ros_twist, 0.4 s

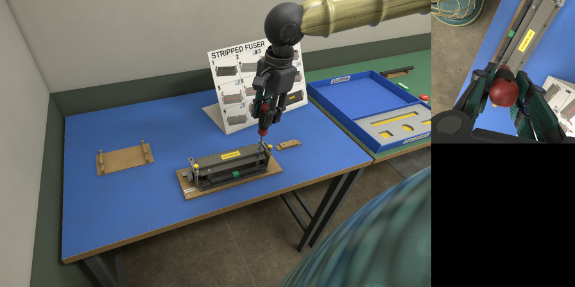R 522 -372 238, 0 0 -100, 99 -10 0, 31. Base. Camera 174 101 671, 55 -47 -69, -63 -78 3

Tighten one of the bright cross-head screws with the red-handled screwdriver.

twist: {linear: {x: -0.001, y: -0.001, z: 0.010}, angular: {x: 0.00, y: 0.00, z: 0.27}}
gripper: {position: 0.022}
cmd_vel: {linear: {x: 0.000, y: 0.000}, angular: {z: 0.000}}
